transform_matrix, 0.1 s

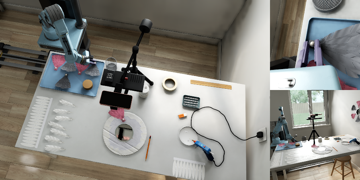R 299 401 23, -24 71 -66, 95 32 0, 16. Base. Camera 1142 807 1617, -40 -4 -92, -18 98 4
matrix: -0.205 0.949 -0.240 0.299 0.626 0.316 0.713 0.401 0.753 -0.004 -0.658 0.023; gripper: 0.016
base: 0.000 0.000 0.000

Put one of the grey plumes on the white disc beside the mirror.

matrix: -0.204 0.949 -0.240 0.299 0.626 0.315 0.714 0.400 0.753 -0.004 -0.658 0.023; gripper: 0.007
